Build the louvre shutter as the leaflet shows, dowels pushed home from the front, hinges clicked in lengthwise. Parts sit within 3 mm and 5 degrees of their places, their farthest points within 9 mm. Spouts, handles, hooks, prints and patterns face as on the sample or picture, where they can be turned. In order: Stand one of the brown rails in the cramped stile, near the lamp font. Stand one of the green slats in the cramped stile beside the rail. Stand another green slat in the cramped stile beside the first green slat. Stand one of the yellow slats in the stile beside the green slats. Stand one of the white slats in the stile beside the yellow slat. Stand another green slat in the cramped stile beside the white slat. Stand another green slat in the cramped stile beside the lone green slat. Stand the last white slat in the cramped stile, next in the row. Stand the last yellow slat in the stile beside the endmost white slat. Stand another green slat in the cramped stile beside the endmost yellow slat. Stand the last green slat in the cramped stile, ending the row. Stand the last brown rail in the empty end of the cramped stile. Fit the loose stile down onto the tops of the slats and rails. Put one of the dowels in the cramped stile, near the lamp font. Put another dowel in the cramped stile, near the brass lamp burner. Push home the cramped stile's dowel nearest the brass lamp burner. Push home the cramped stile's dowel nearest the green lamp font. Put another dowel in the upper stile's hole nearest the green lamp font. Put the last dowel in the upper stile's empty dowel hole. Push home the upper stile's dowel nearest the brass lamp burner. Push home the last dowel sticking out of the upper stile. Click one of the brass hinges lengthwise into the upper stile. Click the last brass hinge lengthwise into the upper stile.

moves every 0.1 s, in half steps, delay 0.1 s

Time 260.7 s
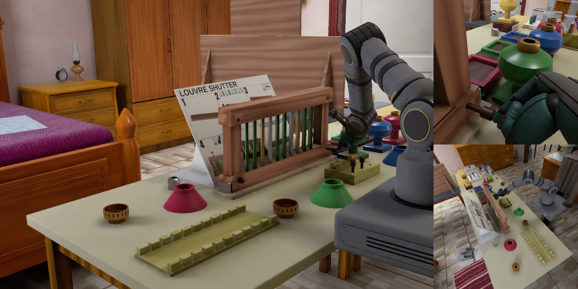C515 R596608636454578543568500573000t517537567i515537604m505537562e582520542

Ri499508502
hold
Ri499506502
Ri499508503
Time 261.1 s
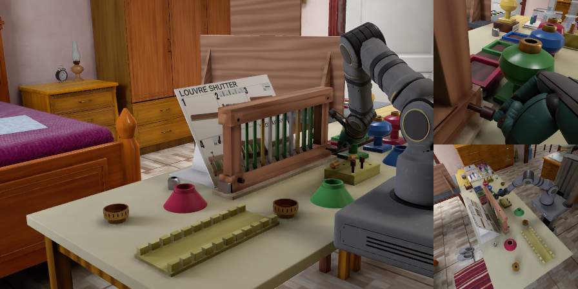C515 R595608637454578543568500573000t517537567i515539604m505537562e582521542

R476498516i499506502
R466498521
R455496528
R446494535i499507502
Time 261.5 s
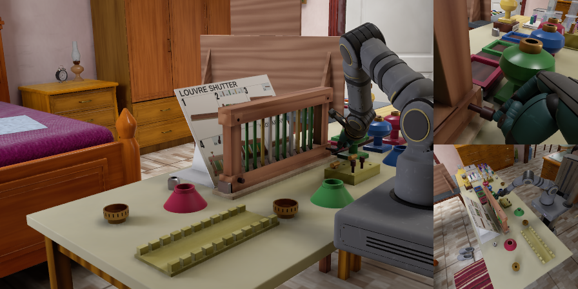C515 R595608637454578543569500573000t517537567i515539604m505537562e582521542

R446496537i499507502
R455498532i499506502
Ri499505502
Ri500504502
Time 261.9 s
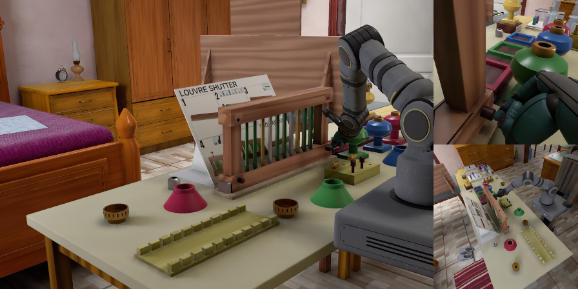C515 R592608640455578543569500573000t517537567i515540604m505537562e581522543

R498502504500500500500i500503501
Ri500502501
Ri500501500
hold
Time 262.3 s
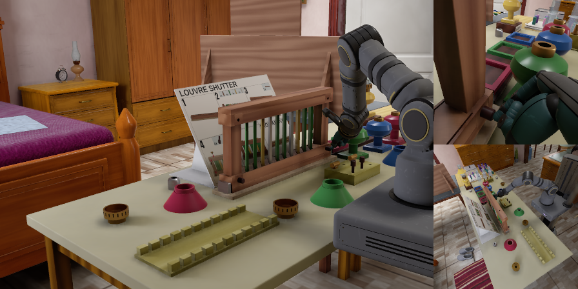C515 R592608640455579542569500572000t517537567i515539604m505537562e581522543

R494502503i500501500
hold
R503500492i500499500
R516500477
R532492457i501496499
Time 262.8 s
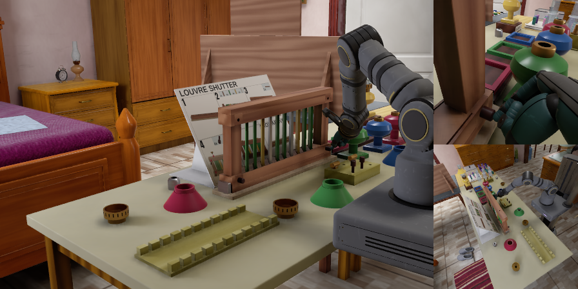C515 R592608640455578543569500573000t517537567i515539604m505537562e581522543

R542478440i500498500
R536464433i500500501
R524456436i499503501
R512464455
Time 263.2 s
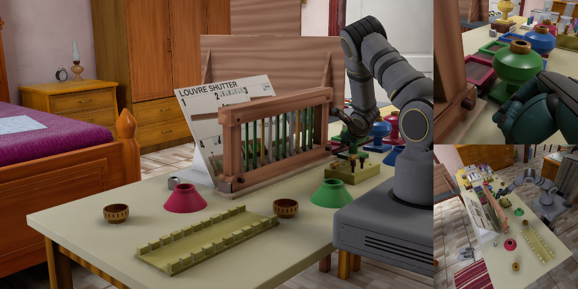C515 R598605631455578543569500572000t517537567i515537604m505537562e583515539

hold
hold
hold
hold
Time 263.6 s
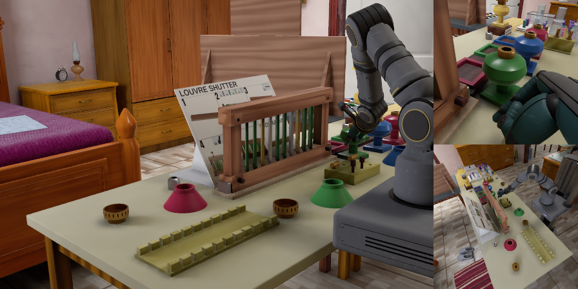C515 R599601625455578543569500573000t517537567i515538604m505537562e584510534

hold
Rt500500501i500503501
Rt500500510i499513504m499500507
Rt498488529i500529505m499505523
R500498500t496466536i502542502m499526539
Rt496456527i505539498m501546535
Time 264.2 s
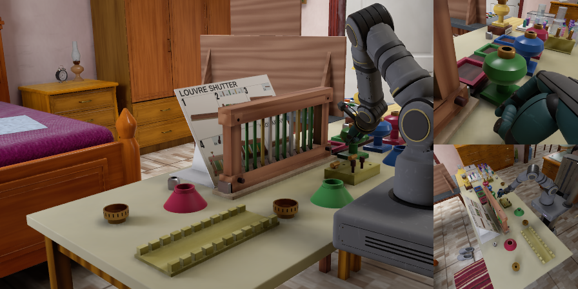C515 R599601625455578543569500573000t517534585i514554608m504537576e584510534

Rt497463511i505527496m501544521
Rt499478500i504514497m501527506
Rt500490498m500516500
hold
